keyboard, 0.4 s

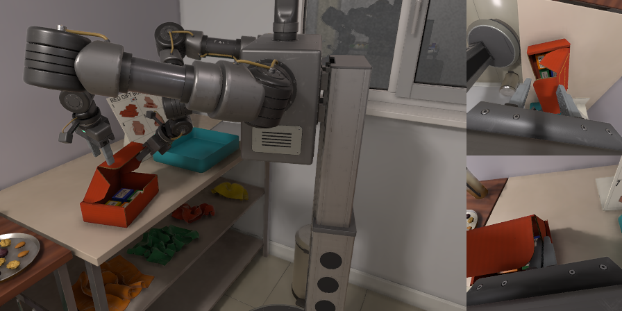R -327 508 1155, -73 67 17, 23 1 97, 1. L -373 412 942, 4 95 32, -80 -17 58, 51. Base. Camera 649, 0 40 92, 100 1 0

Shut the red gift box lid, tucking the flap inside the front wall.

R> x1 L> d4 f18 w79 k4 q19 l15
